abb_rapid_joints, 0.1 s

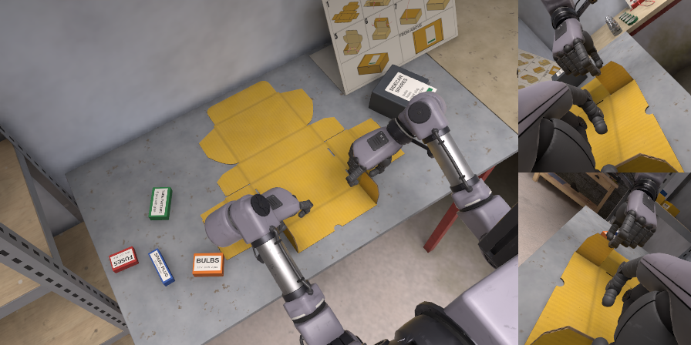R joints 8 -4 106 45 -101 -68, 435 -102 72, 3 19 -98, 13 97 20, 20, tips 17 24 106, 23 74 109, 5 44 74, -11 40 66, -27 38 60. L joints 8 -4 107 45 -101 -67, 434 104 72, 3 -20 -98, -13 97 -20, 20, tips 18 -24 106, 23 -74 110, 5 -44 74, -11 -40 66, -27 -38 60. Torso joints 520. Base. Camera 72 316 1028, 46 -20 -86, -51 -85 -8
T_ROB_R: MoveAbsJ [7.9,-4.2,106.5,44.6,-101.3,-67.7], vmax, fine, tool0;
T_ROB_R: g_MoveTo 19.8;
T_ROB_R: Set_thumb [17.4,24.0,106.2];
T_ROB_R: Set_index [23.4,74.0,109.4];
T_ROB_R: Set_middle [5.0,43.6,74.1];
T_ROB_R: Set_ring [-11.3,40.0,66.4];
T_ROB_R: Set_little [-27.1,37.7,59.9];
T_ROB_L: MoveAbsJ [7.6,-3.7,106.7,45.3,-101.0,-67.3], vmax, fine, tool0;
T_ROB_L: g_MoveTo 19.6;
T_ROB_L: Set_thumb [17.5,-24.4,106.3];
T_ROB_L: Set_index [23.4,-74.4,110.0];
T_ROB_L: Set_middle [5.0,-43.5,74.4];
T_ROB_L: Set_ring [-11.3,-40.1,66.4];
T_ROB_L: Set_little [-27.1,-37.7,59.7];
Set_torso [519.7];
Set_base [0.0,0.0,0.0];

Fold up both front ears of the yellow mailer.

T_ROB_R: MoveAbsJ [6.1,-5.6,103.9,50.3,-95.6,-70.0], vmax, fine, tool0;
T_ROB_R: g_MoveTo 17.4;
T_ROB_R: Set_thumb [17.0,26.4,106.8];
T_ROB_R: Set_index [23.5,73.9,109.4];
T_ROB_R: Set_middle [5.0,43.6,74.0];
T_ROB_R: Set_ring [-11.2,40.0,66.3];
T_ROB_R: Set_little [-26.8,37.8,59.8];
T_ROB_L: MoveAbsJ [6.1,-5.2,103.7,50.7,-95.5,-69.8], vmax, fine, tool0;
T_ROB_L: g_MoveTo 17.8;
T_ROB_L: Set_thumb [16.3,-25.8,106.7];
T_ROB_L: Set_index [23.0,-74.5,110.0];
T_ROB_L: Set_middle [5.0,-43.5,74.5];
T_ROB_L: Set_ring [-11.3,-40.1,66.6];
T_ROB_L: Set_little [-27.1,-37.7,60.0];
Set_torso [518.7];
Set_base [0.0,0.2,0.0];
